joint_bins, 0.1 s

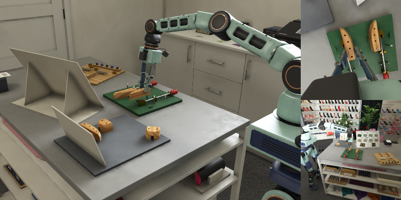R joints 8 71 30 37 -16 75 -83, 724 73 90, 0 21 -98, 100 -1 0, 30. Torso joints 429. Base. Camera -363 961 638, 70 -59 -40, -65 -76 1

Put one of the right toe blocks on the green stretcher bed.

128 128 128 128 128 128 128 38 128 128 128 128
